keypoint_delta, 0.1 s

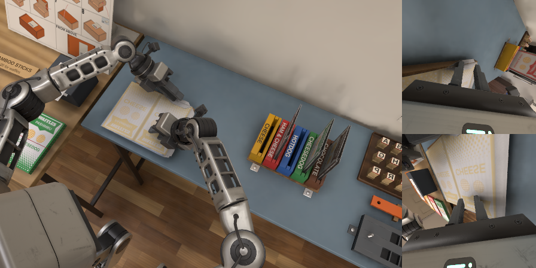R -128 862 392, -61 73 31, 67 68 -30, 23. L -77 861 513, 63 73 -27, 65 -69 -33, 24. Base. Camera 906, 0 91 41, 100 0 0

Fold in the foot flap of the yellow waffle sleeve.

R500516501497500497503505493 L505511499497501493489506495 B500500500
